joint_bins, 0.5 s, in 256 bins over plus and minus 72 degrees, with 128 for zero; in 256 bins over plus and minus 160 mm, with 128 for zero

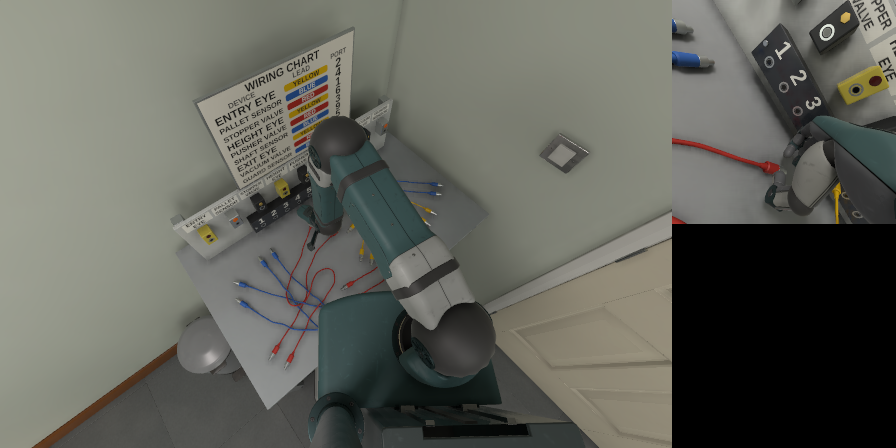R joints -29 70 108 -40 -21, 508 248 22, 21 -13 -97, 70 71 5, 13, tips 17 27 107, 17 67 108, 6 44 74. Torso joints 859. Camera 4 172 941, 47 -1 -88, -2 -100 0

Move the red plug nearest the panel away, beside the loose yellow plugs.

126 135 128 108 92 34 128 128 128 128 128 128 128 128 128 128
